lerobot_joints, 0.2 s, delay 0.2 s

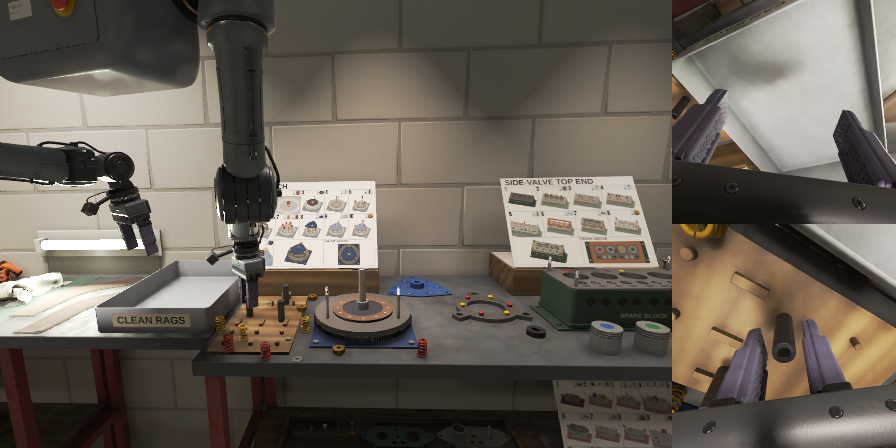R joints -4 2 -36 82 3 -77 67, 318 -38 46, 0 0 -100, 54 84 0, 33. L joints -47 11 -11 136 1 -77 -2, 203 199 207, 19 -6 -98, 28 96 0, 94. Torso joints 671. Base. Camera -474 -597 419, 92 35 -18, 35 -94 -2
{"right_j1.pos": -4.3, "right_j2.pos": 2.4, "right_j3.pos": -36.5, "right_j4.pos": 82.0, "right_j5.pos": 2.5, "right_j6.pos": -77.0, "right_j7.pos": 66.5, "right_grip.pos": 35, "left_j1.pos": -47.0, "left_j2.pos": 10.7, "left_j3.pos": -10.6, "left_j4.pos": 135.9, "left_j5.pos": 0.9, "left_j6.pos": -76.6, "left_j7.pos": -1.9, "left_grip.pos": 100, "t1.pos": 671.3, "forward.pos": 0.0, "left.pos": 0.0, "turn_left.pos": 0.0}

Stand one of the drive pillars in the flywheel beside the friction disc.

{"right_j1.pos": -4.3, "right_j2.pos": 2.4, "right_j3.pos": -36.5, "right_j4.pos": 81.7, "right_j5.pos": 2.6, "right_j6.pos": -76.7, "right_j7.pos": 66.5, "right_grip.pos": 4, "left_j1.pos": -47.0, "left_j2.pos": 10.7, "left_j3.pos": -10.6, "left_j4.pos": 135.9, "left_j5.pos": 0.9, "left_j6.pos": -76.6, "left_j7.pos": -2.0, "left_grip.pos": 100, "t1.pos": 671.4, "forward.pos": 0.2, "left.pos": 0.1, "turn_left.pos": 0.0}
